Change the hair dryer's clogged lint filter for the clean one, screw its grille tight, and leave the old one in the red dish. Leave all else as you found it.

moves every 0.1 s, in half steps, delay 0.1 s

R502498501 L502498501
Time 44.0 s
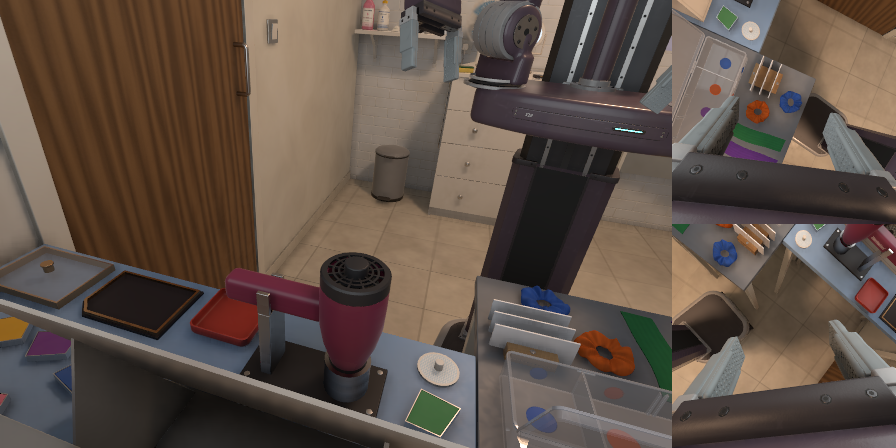C528 R543522426503590456416479451094e590425471 L604523364457590508508496600094e659429405

B500497501
B501490502
R499500502 B502480504
B503469505
B503459507
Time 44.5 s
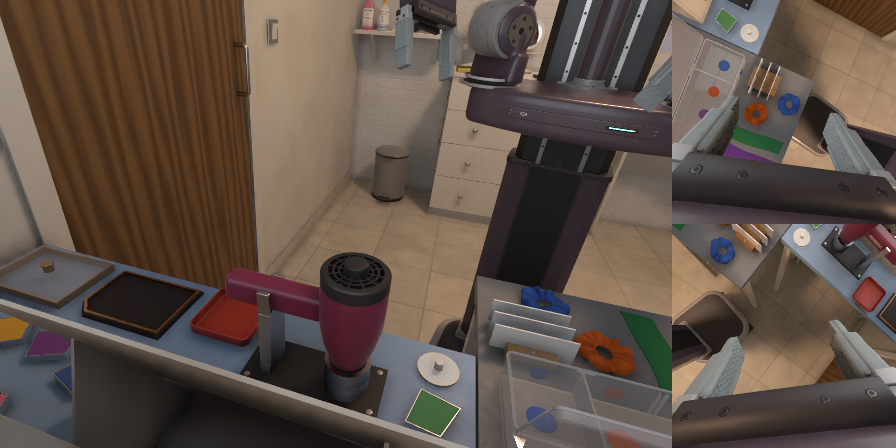C528 R538522428503590457416479450094e583425473 L600523366456590507507495600094e653429408

B504450509
B505443511
B506437512
L500500500 B507432512
B507430513
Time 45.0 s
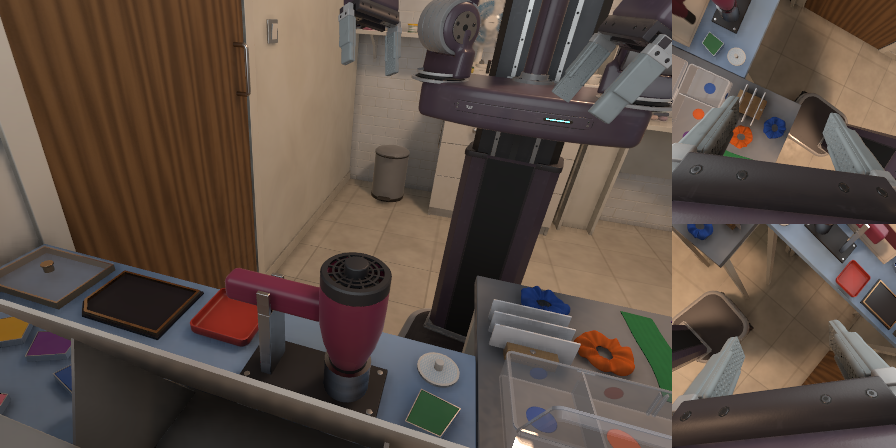C528 R511522437505590457418479447094e555425484 L575523378456590506503495600094e627429421

B506430513
B506430513
B506432512
B506435512
B505441511
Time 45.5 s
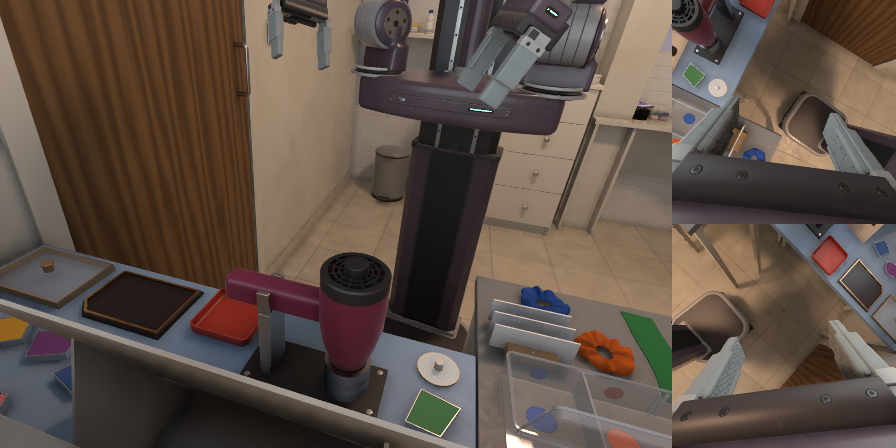C528 R479523447507590457421479443094e522425495 L546523390456590503499496600094e596429436

B505448510
B504456508
B503465506
B502475504
B501487502
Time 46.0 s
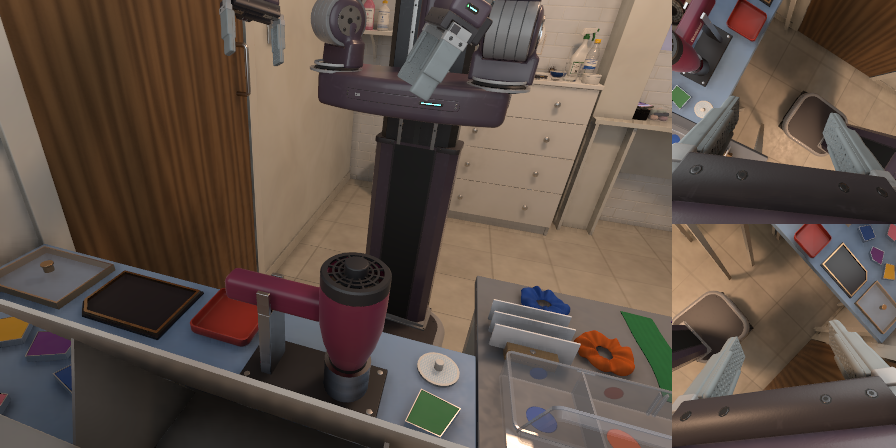C528 R460523452508590457422479441094e502425501 L528523397456590502496496600094e578429444

B503494502
B511492503
B523483505
B534475508
B542469510
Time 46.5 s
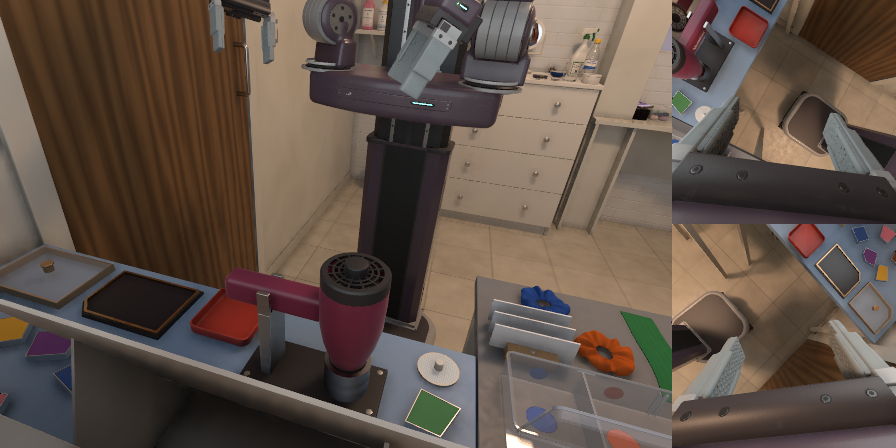C528 R453522446508590457423478440094e491425496 L522523392455590501495496600094e568429439

B547465511
B547464511
B542468510
B534475508
B523484506
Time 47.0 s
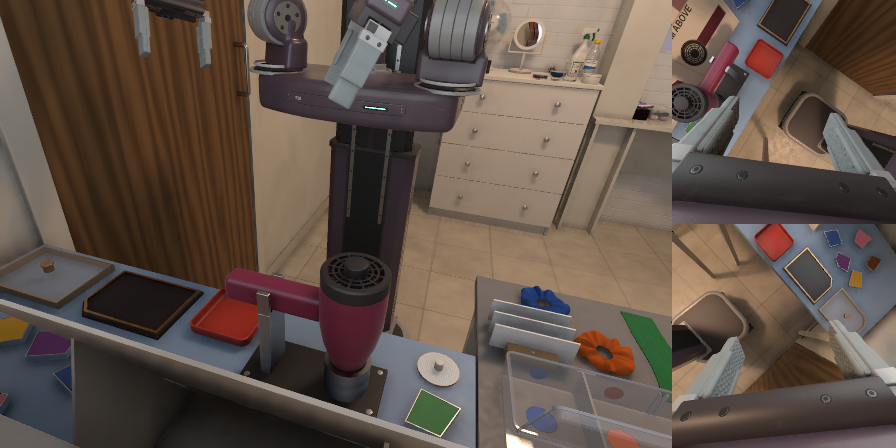C528 R428523427511590458425479437094e468425480 L499523376457590500491495599094e547429426

B511492503
hold
hold
hold
hold
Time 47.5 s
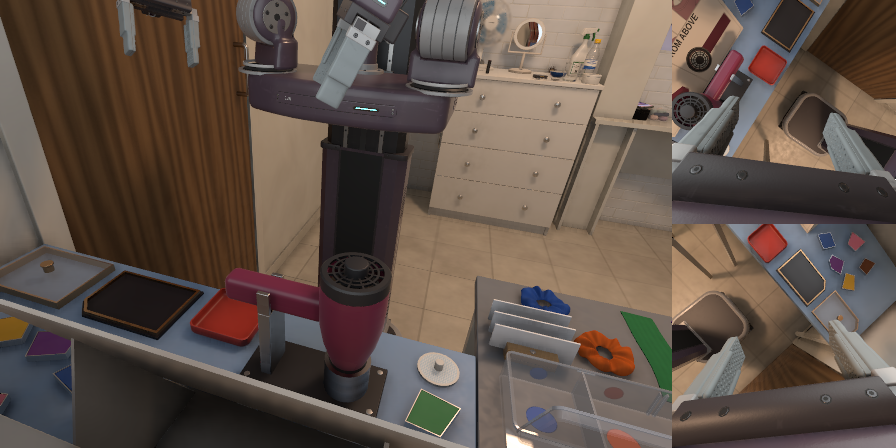C528 R427522426510590457426479437094e465425478 L498523375456590500490496599094e544429425

hold
hold
hold
hold
hold
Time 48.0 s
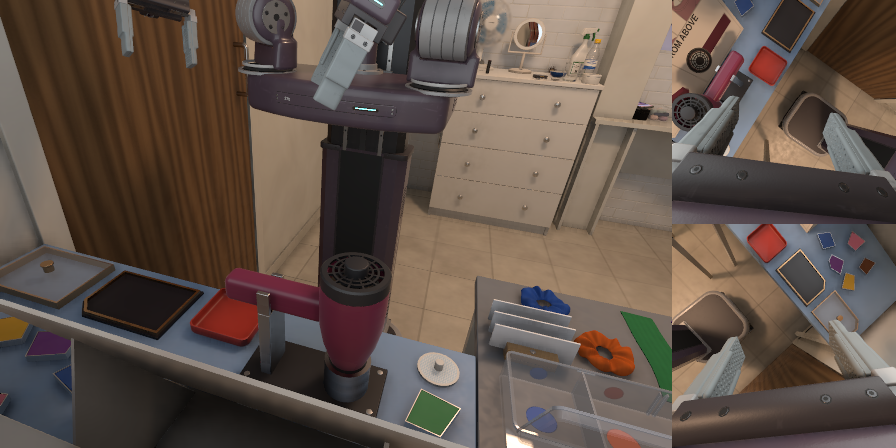C528 R426522426511590458426479437094e465425478 L498523375456590500491496599094e544429425

hold
R502504495505488504460 L500502496494514499500
R507508488509472508460 L501508492487530499500
R512516477515448515460 L502516486478556495500
R516522468522428520468 L504522480468578493500
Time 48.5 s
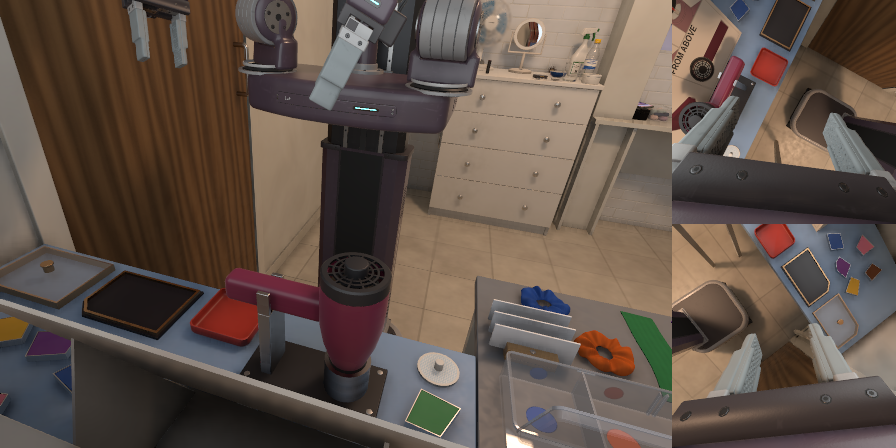C528 R428524423513593466441479422046e461426475 L498525373458591501512504599094e543430422

R519526462526412525500 L505524474461592494500
R518526460528406525500 L506524472461596494500
R518524460526404525500 L506524472463600495500
R518524460524404524500 L508524473464600493500
R516524459524404524500 L508526471466600494500
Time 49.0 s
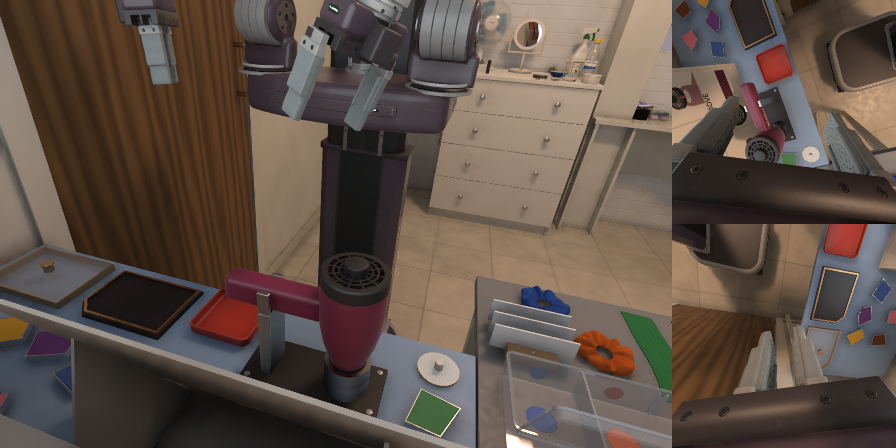C528 R432531413505600499522498402021e454428459 L499531366466594504582528549094e539435414

R517524457525404522500 L509526474466602494500
R516524454523404521500 L509524474467604494500
R515522456523404521500 L509524474469602495500
R513522455523404521500 L508524473472602494500
R514522454524404519500 L508524473474602495500
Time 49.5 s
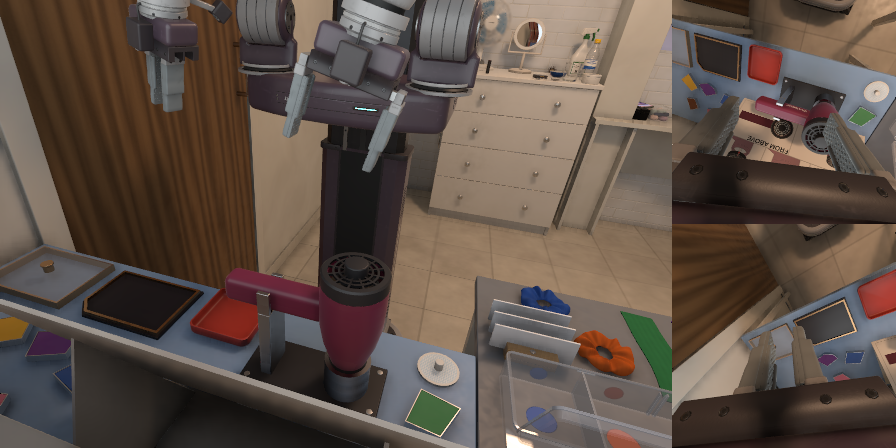C528 R435538400477596515586527457021e458435441 L501538358475597504586524456094e536440406

R513522451524404519500 L507524475475604493500
R514522449526404520500 L508524473476604494500
R514520447525404522500 L508524473478604495500
R514520447525404522500 L508524473481604494500
R514520447525404522500 L508524473481606494500
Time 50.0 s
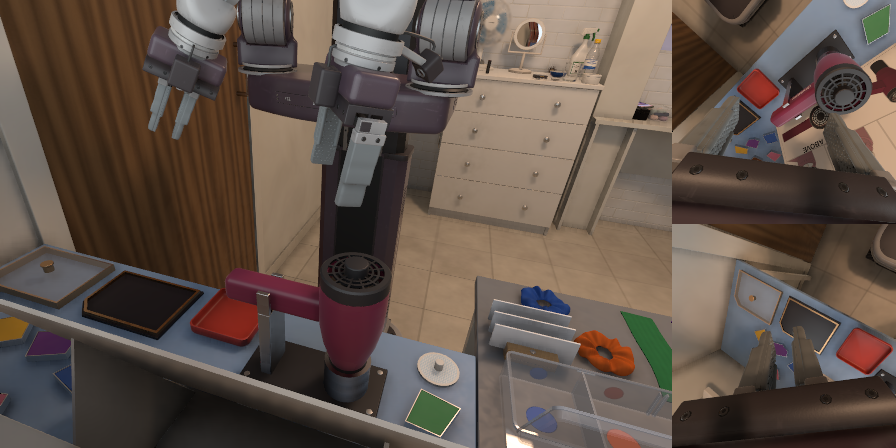C528 R439544386449586505578544544021e466442429 L503545350484599504513506401094e533447398

R515520445525404522500 L508524473484606493500
R515522445526404525500 L508524473485606494500
R518522444526404526500 L508524473488606493500
R520520445525406528500 L508524473488604493500
R520520443523406527500 L507524475491602492500
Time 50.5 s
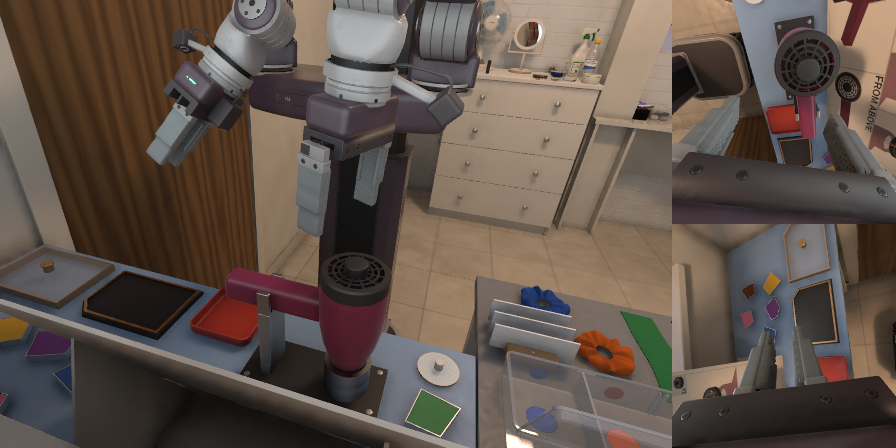C528 R444549370439575475505536593021e473449423 L505552342495600503426498432094e530453392

R521520446522406529500 L505528478492586492500
R521522446521406531500 L503530484494566493500
R522522449519408532500 L501526492497540497500
R522520455518416530500 L502516496498518499500
R517514466513436521500 L502508501
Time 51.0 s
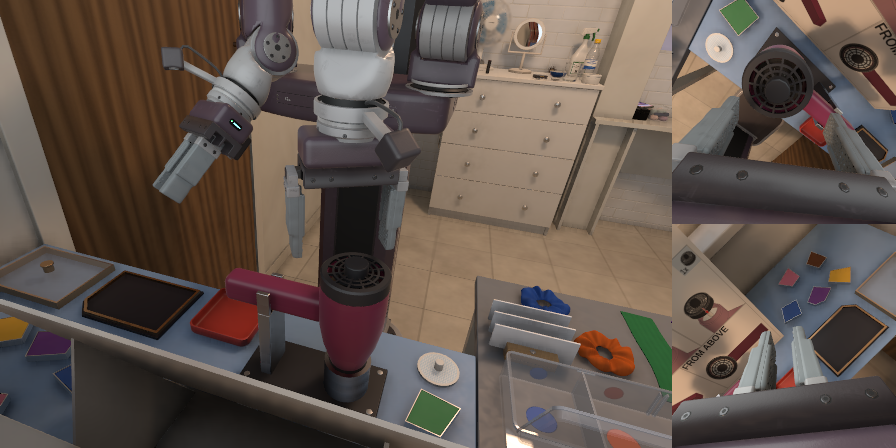C528 R450555356453567443427507568021e473455420 L506559338500600501402500478094e527459388

R509508480507460514500e487506485 Le501504498
R503502493504480506500
R500498500
hold
hold
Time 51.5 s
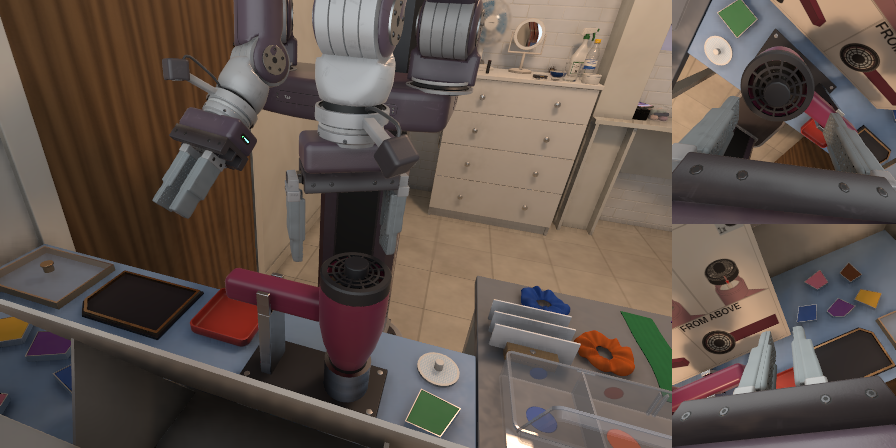C528 R452556352460567437415500553021e472455418 L506559338500600500402500478094e527459388

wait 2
R498496504
L500496504
R498498504
R498498504
L499498502
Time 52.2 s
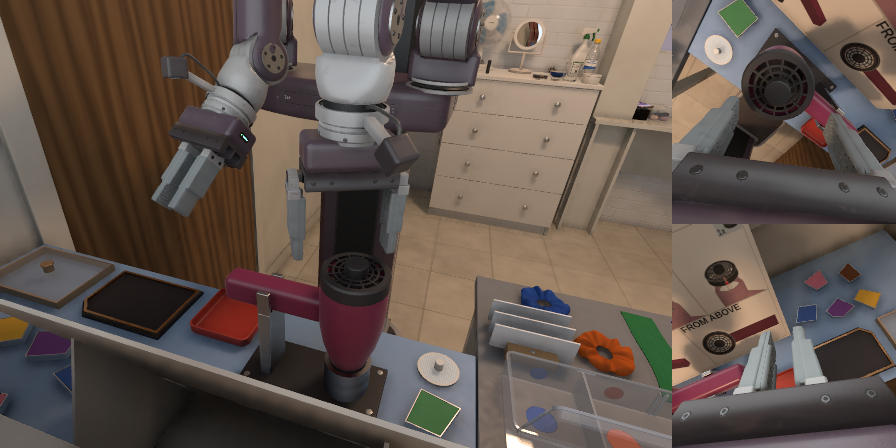C528 R451556353460567437415500553021e471455418 L506559338500600500402500478094e527459388

hold
L501502503
L504508502
L506520501
L510534498498498499500
L512544499
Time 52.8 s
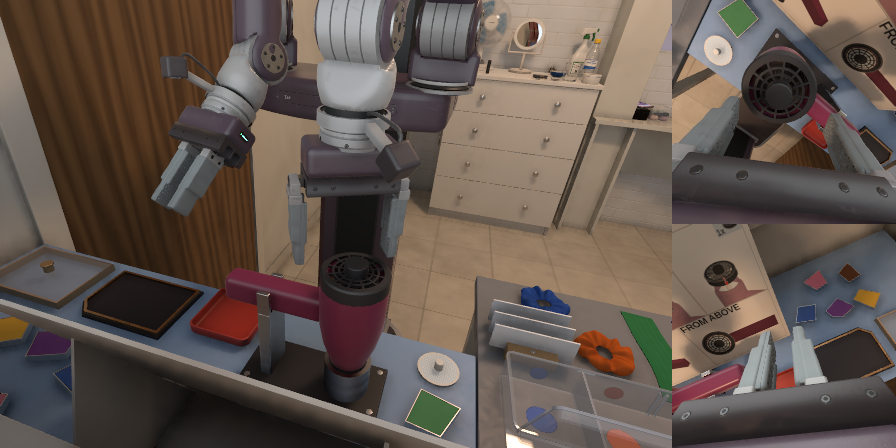C528 R451556353460567437415500553021e471455418 L507562338500600500402500478094e527462387

L510542498500498500500
L507538499499498502500
L504532500
L503526503
L499516502
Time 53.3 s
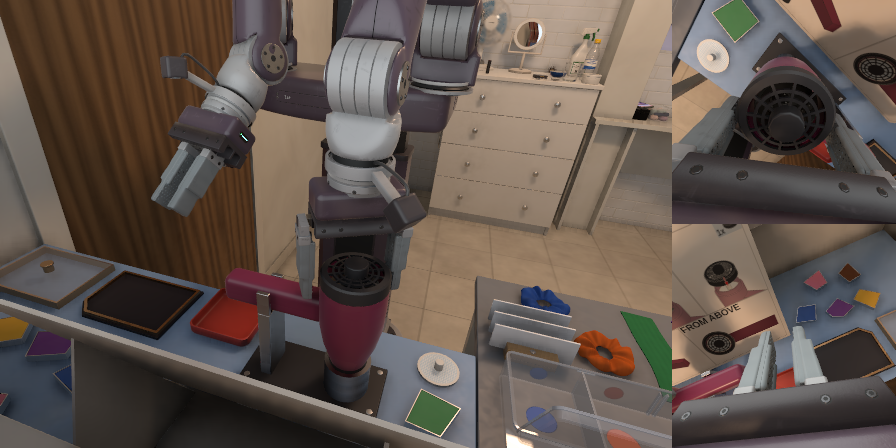C528 R451556353460567437415500553021e471455418 L509573337500600500403500476094e527467383

L499508502500500500460
L499508502501500498460
L501508503502500496460
L503508503502500496490
L503508503502480496490
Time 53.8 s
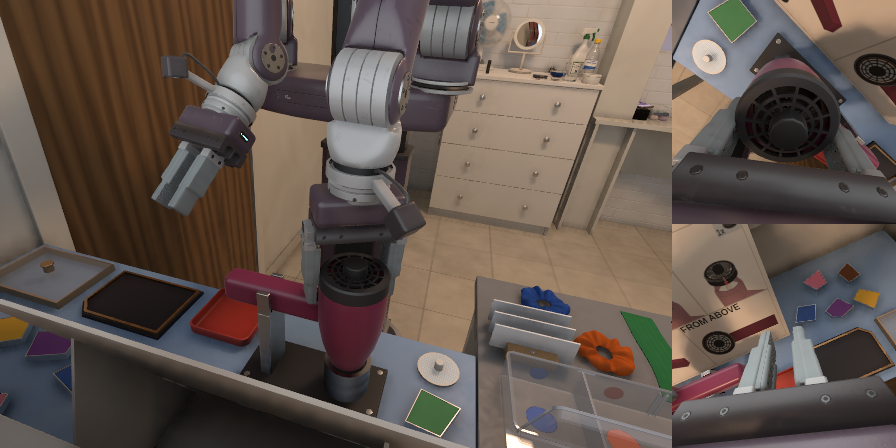C528 R451556353460567437416500553021e471455418 L509574337499600499403499476082e527468383

L503508503502446496490
L503508503501412498500
L501508503501388498500
L505508504501378498500
L509508508503378499500
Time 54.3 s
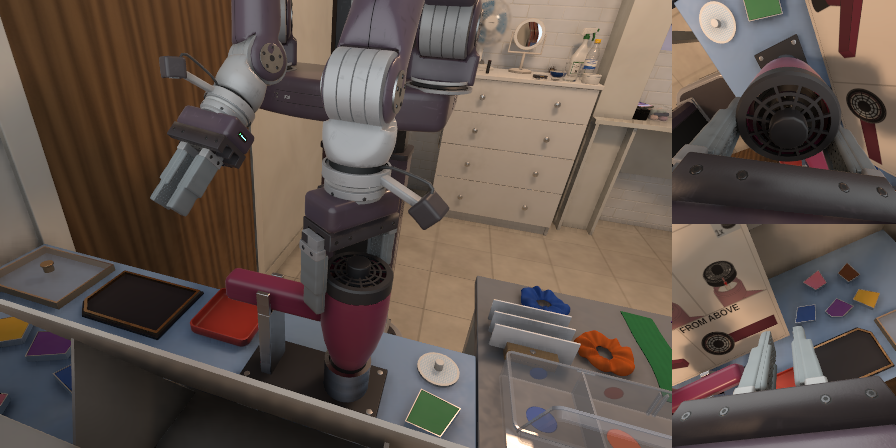C528 R451556353460567437416500554021e471455418 L508573336500600499437499423082e527468383

L512510512504378500500
L511510516507378499500
L511510520507376499500
L512510527506376501500
L511510531504378500500
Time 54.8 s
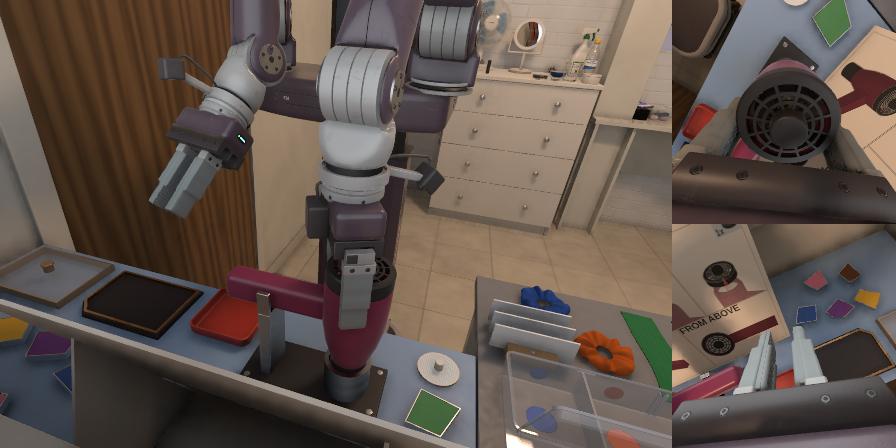C528 R451556352460567437415500553021e471455418 L508573333500600498538498408083e527468383

L503510534504376500500
L495508531503376499500
L489508519502380501490
L492508518502378501490
L491508516503378499490
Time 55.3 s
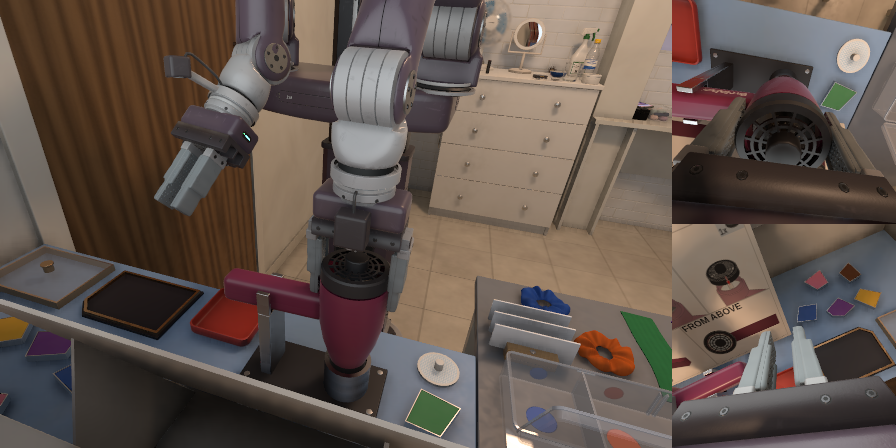C528 R452556353460567437415500553021e471455419 L510573336499600499600500491081e528468383

L493508516503380499500
L493506516503380499500
L497506512503378497490
L500506511504378495490
L501506513506378496490
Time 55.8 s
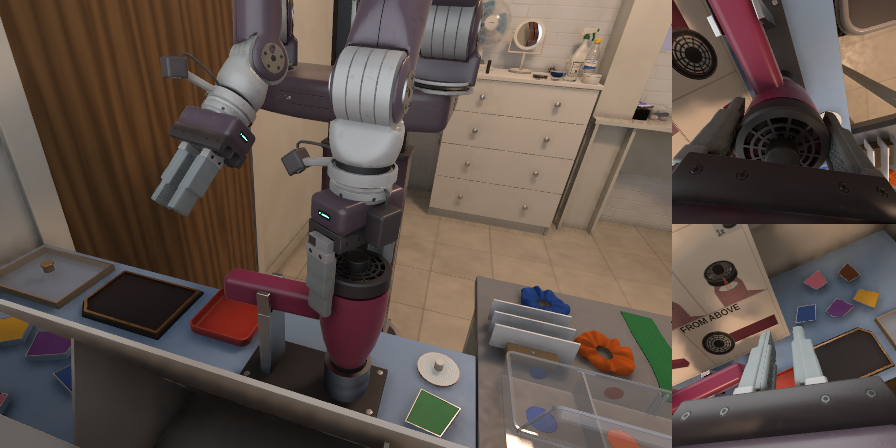C528 R451556353460567437416500554021e471455418 L509573336498600498555503583083e527467383

L502506516506378496500
L503506519507378499500
L504506521507378499500
L505506524505386498500
L502506525504406500500
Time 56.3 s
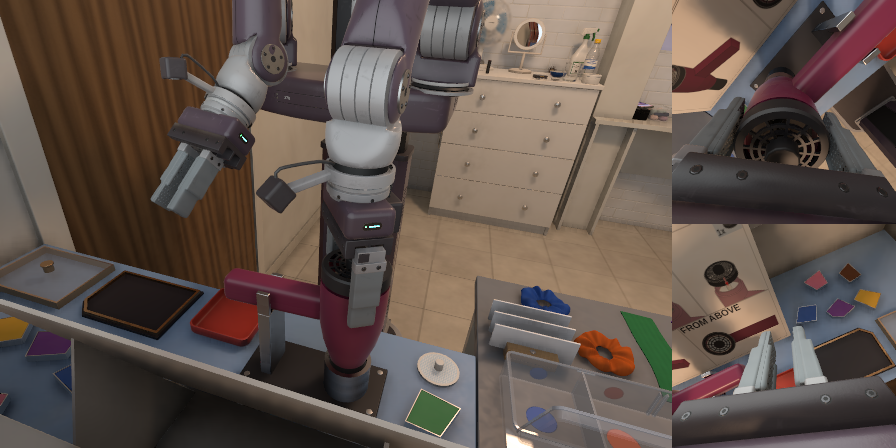C528 R451556352460567437416500553021e471455419 L509573334499600498453501588083e527467383

L498506525503438499512
L496506524504470500500
L497498501500498500500
L497498501
hold
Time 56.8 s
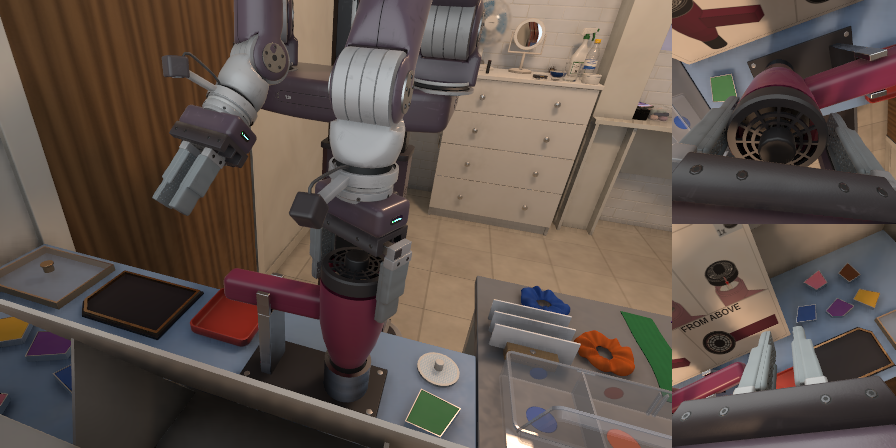C528 R451556353460567437415500553021e471455419 L510573336499600499429500571094e528467383

hold
hold
L498496499
L499492497501500498500
L501482494
L501474492501500498500
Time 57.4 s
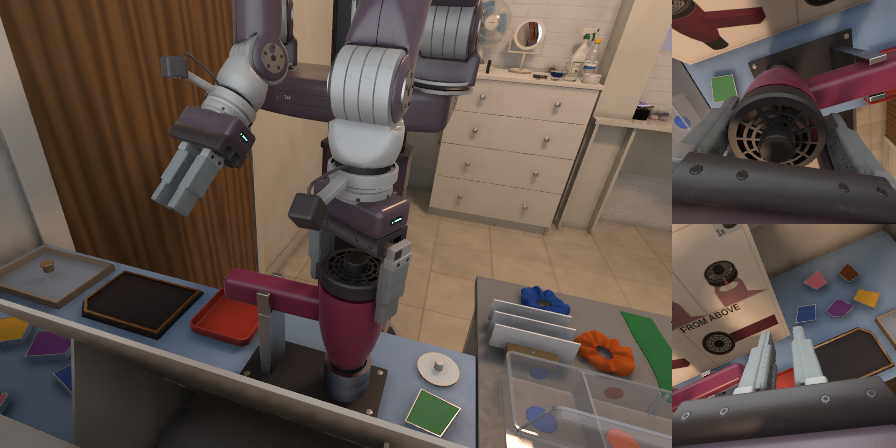C528 R451556353460567437416500553021e471455418 L509572335500600500429500570094e528467383

L503468493
L502466495
L501472498
L498480499
L500490500
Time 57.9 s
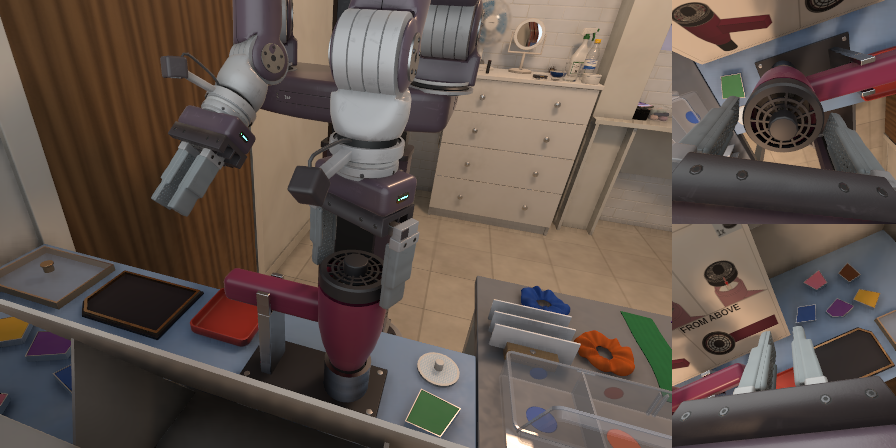C528 R451556353460567437416500553021e471455418 L510565334500600500429500570094e529464384

hold
hold
hold
L499498502500542500500
L499498502500584500500
L499498502500608500500
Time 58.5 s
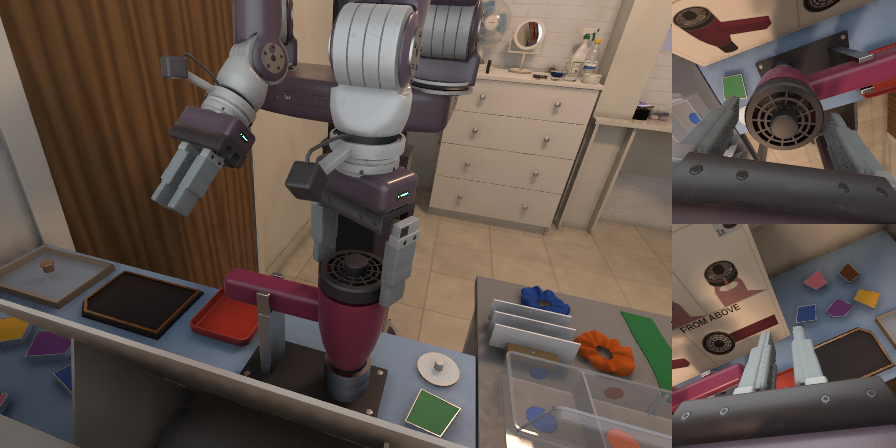C528 R451556353460567437416500553021e471455418 L510565333500600500444500583094e529464384

L499498502500614500500
L499498502500620500500
L501498503500622500500
L500498504500620500500
L498498504500618500500
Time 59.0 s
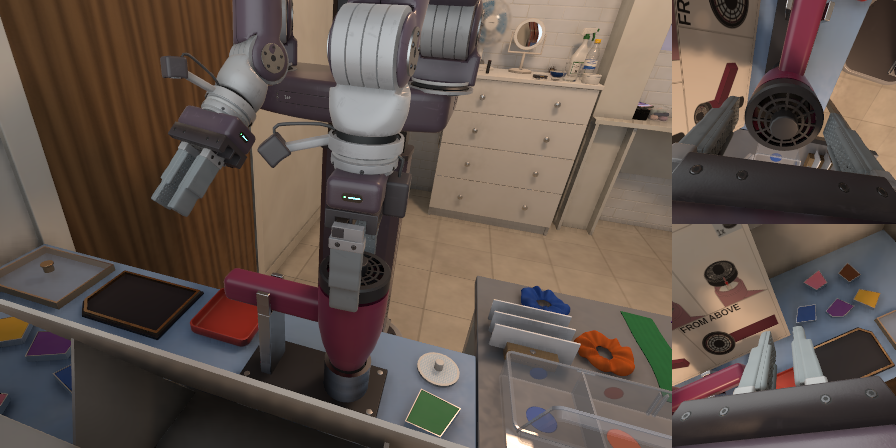C528 R451556353460567437416500553021e471455418 L510565333500600499544500590094e529464384

L499498502502618501500
L501498503502620501500
L501498503500620500500
L499498502499618502500
L499498502500620500500
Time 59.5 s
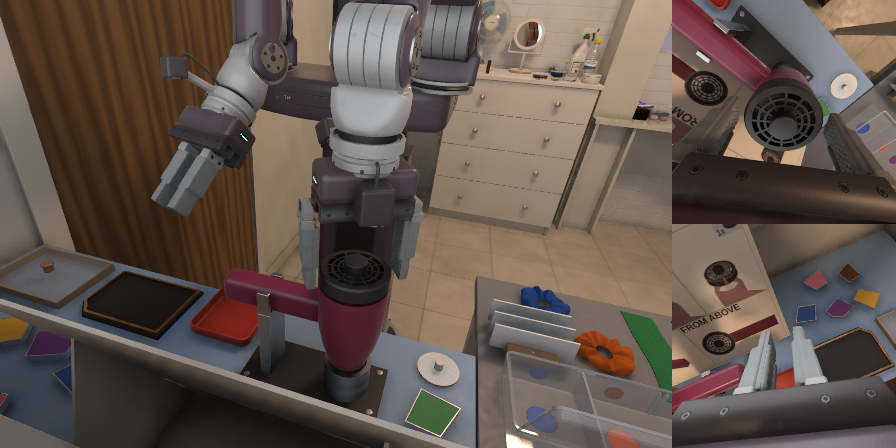C528 R451556353460567437416500553021e471455418 L510565333500600500600500503094e529464384

L501498503500620500500
L501498503500620500500
L499498502500618500500
L499498502500620500500
L499498502500620500500
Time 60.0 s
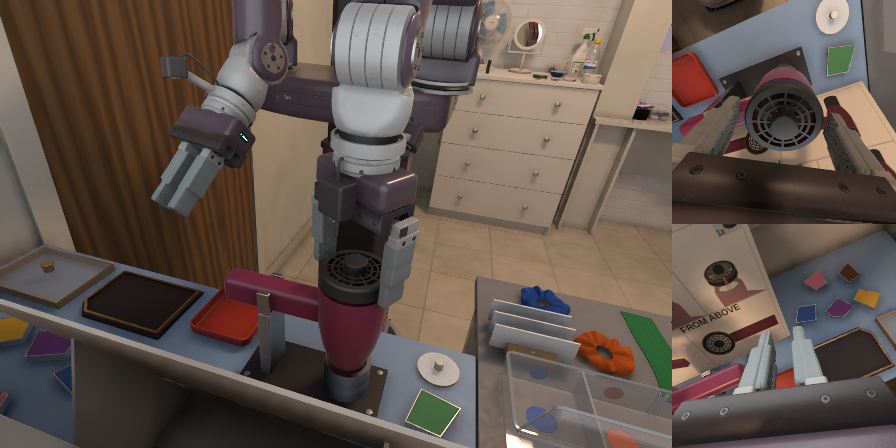C528 R451556353460567437416500553021e471455418 L510565333500600500550500414094e529464384

L501498503500620500500
L501498503500620500500
L501498503500620500500
L499498502500618500500
L498498504500606500500
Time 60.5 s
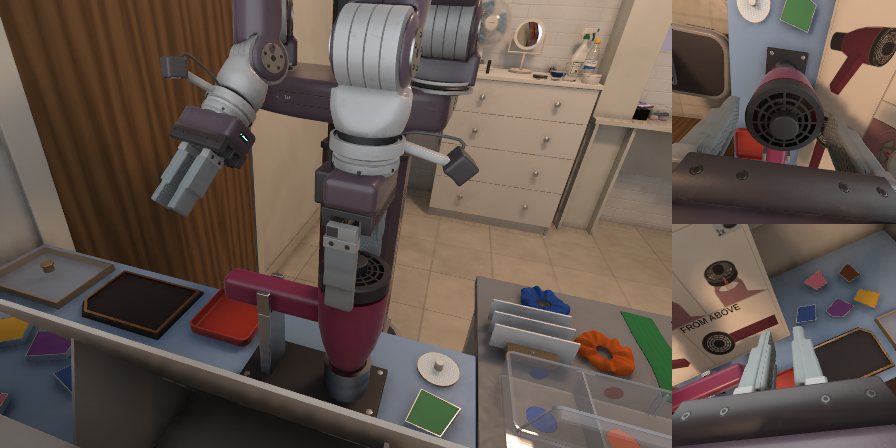C528 R451556353460567437416500553021e471455418 L510565333500600501447501416094e529464384

L498498504499590502460
L501498503499554502460
L502498501500520500460
L501498503500502500490
L499498502500494500490
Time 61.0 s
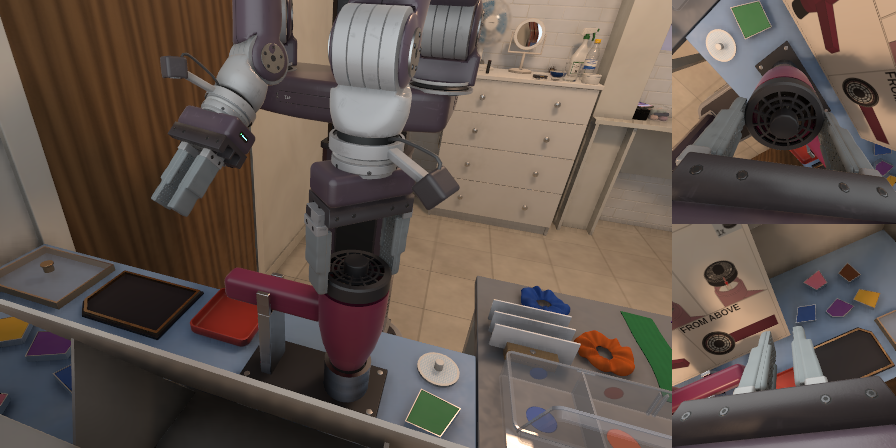C528 R451556353460567437416500553021e471455418 L510565333500600501411501455079e529464384

L499496502500462500490
L499496502500426500500
L501496503498400499500
L501496503498386499500
L501496503500378500500
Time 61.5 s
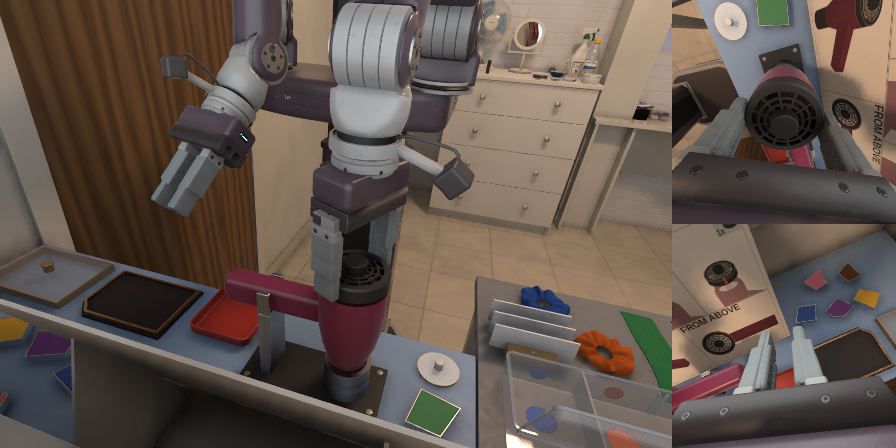C528 R451556353460567437416500553021e471455418 L510565333500600500448500414079e529464384

L501496503501376498500
L501496503501378498500
L499496502500378500500
L499496502500378500500
L499496502500378500500
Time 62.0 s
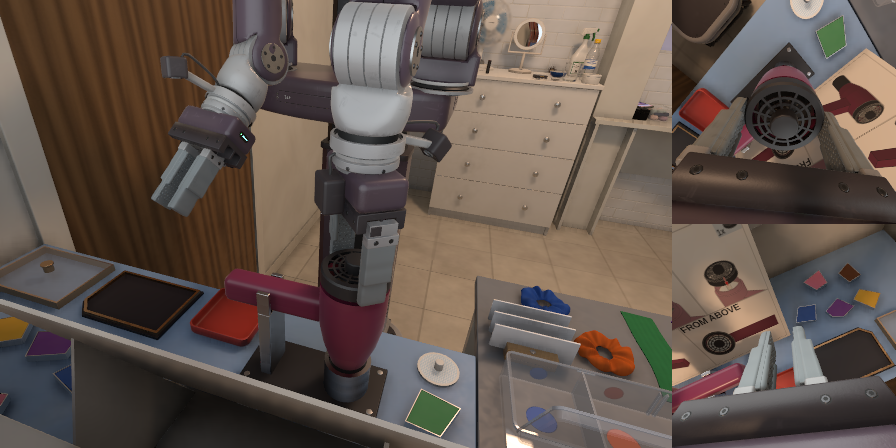C528 R451556353460567437415500553021e471455418 L510565333500600500554500416079e529464384

L499494502500378500500
L499494502500378500500
L499494502500378500500
L498494504498378499500
L498494504498378499500
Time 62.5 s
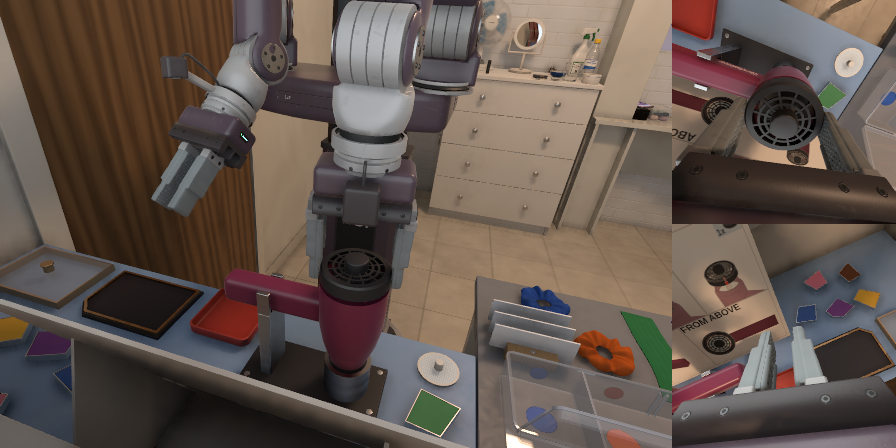C528 R451556353460567437416500553021e471455418 L510564333499600500599501510079e529463384

L498494504500378500500
L499496502500378500500
L499496502500378500500
L498494504500378500500
L498496504500376500500
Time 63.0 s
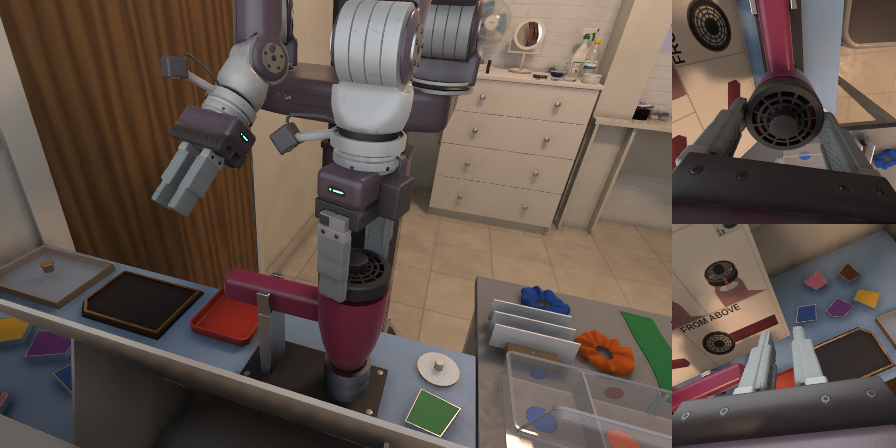C528 R451556353460567437416500553021e471455418 L510564333500600500536500593079e529463384

L499498502500378500500
L499498502500384500500
L499498502500426500500
L499496502500472500500
hold
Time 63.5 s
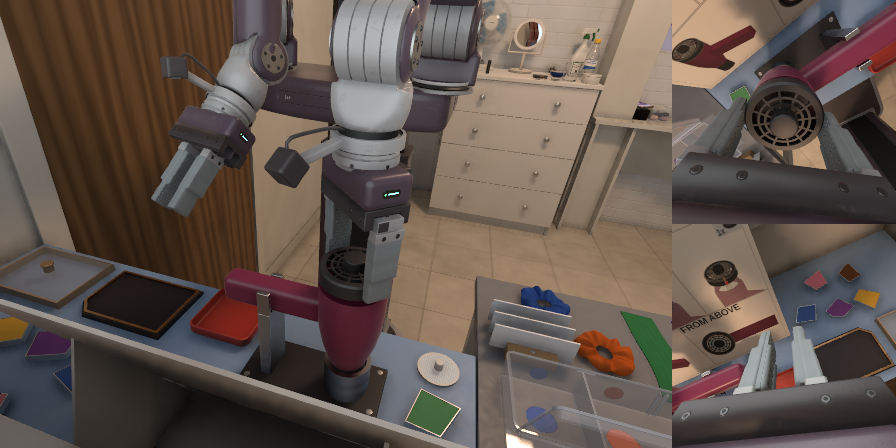C528 R451556353460567437416500553021e471455418 L510564333500600500451500587079e529463384

hold
L500498504498470499500
L500498504499446497500
L501498503500458500500
L499498502500484500500
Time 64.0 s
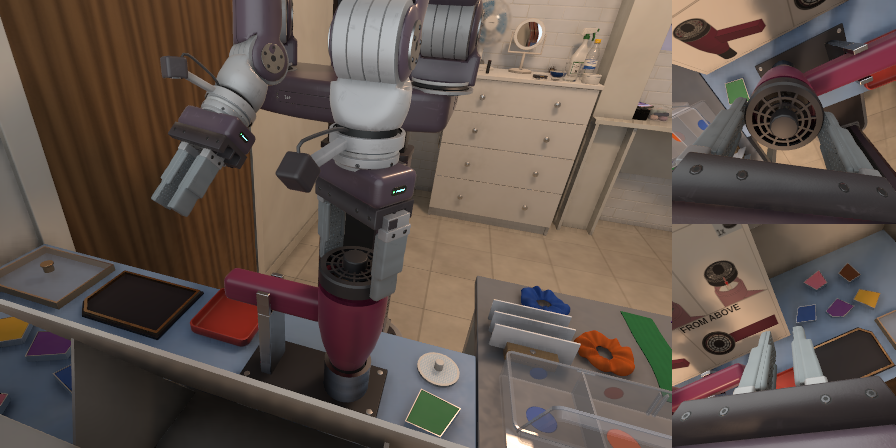C528 R451556353460567437416500553021e471455418 L510564333501600500431501573079e529463384

hold
hold
L501490503
R504498502 L501482503
R520496498500494500500 L501468503
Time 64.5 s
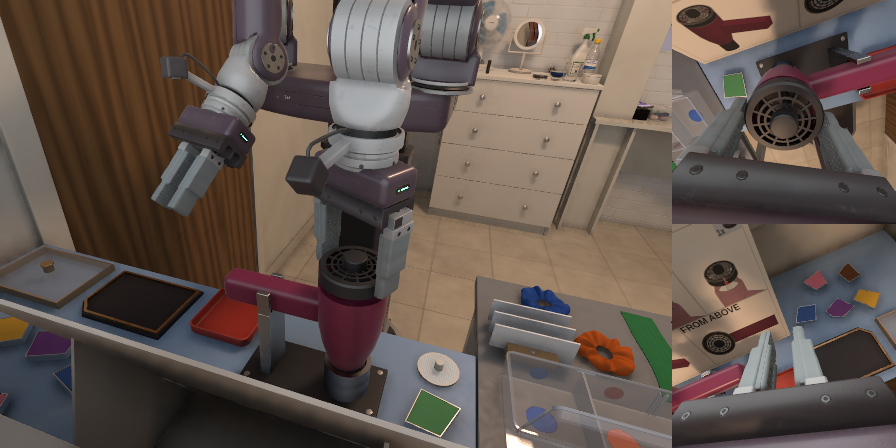C528 R451556353460567437416500554021e471455418 L510563333501600500429501571079e529462385

R542494494498488499500 L504458500499498502500
R578490486497478501500 L519456495496494509500
R611490481496470500500 L541464492493488516500
R631488475496464500500 L567472486486480527500
R638486473496462500500 L589480480481474533500
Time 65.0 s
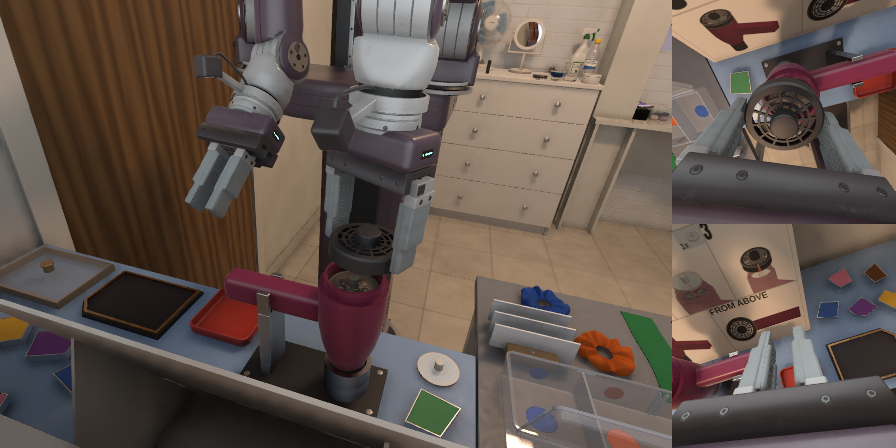C528 R470555349471565430408500538021e481455420 L515554332492600495425497566079e538454389

R642486475496460500500 L602484477479470539500
R639488476496460500500 L605484474479468539500
R621494479496464500500 L605484474478468541500
R599500484496472498500 L604484476476468540500
R563504491498482499500 L598482475477470538500
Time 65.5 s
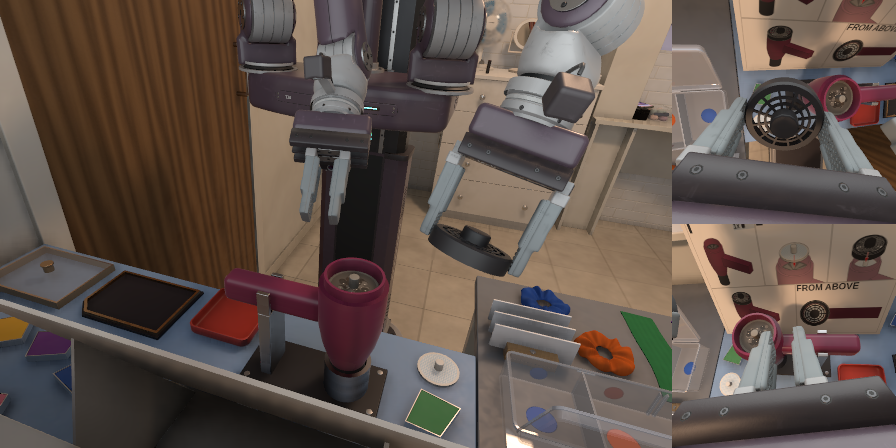C528 R504553343494562422400499507021e492459421 L542550325462588471414479546079e560453393

R530504496498490499500 L591482477478474534500
R509502500 L566486483484480526500
L543490491490486518500
L519494495494492508500
hold
